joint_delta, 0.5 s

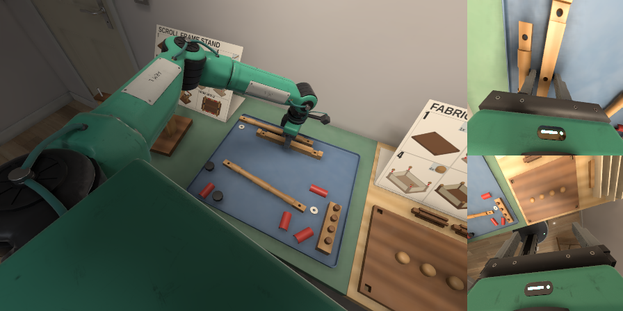R joints 115 65 -92 119 -70 103 -125, 462 -320 387, 0 0 -100, 0 -100 0, 110. L joints 83 30 -108 76 -91 68 146, 674 193 27, 0 0 -100, -99 -15 0, 38. Torso joints 669. Base. Head 37 53. Camera 115 43 651, 48 36 -80, 60 -80 0

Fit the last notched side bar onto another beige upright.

L497499500497499499499462 B500500500 E499500
